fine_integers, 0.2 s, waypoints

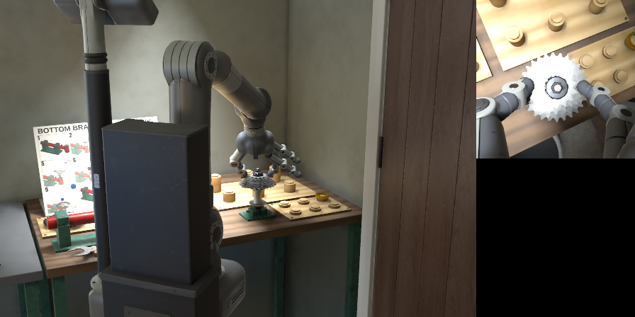R 571 27 141, 48 13 -87, 34 -94 5, 61, tips 0 -43 176, 30 125 157, 0 42 180, -30 125 157. Base. Camera -1137 -600 683, 89 36 -26, 37 -93 -1
57067,2681,14054,-29491,-5342,-7990,6100,0,-4258,17632,3034,12450,15677,0,4171,18010,-3034,12456,15688,0,0,0

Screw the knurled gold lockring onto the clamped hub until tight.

57267,2687,16045,-29403,-5591,-7973,5255,0,-3858,16132,3034,12415,15717,0,3571,16110,-3034,12463,15680,-6,1,2
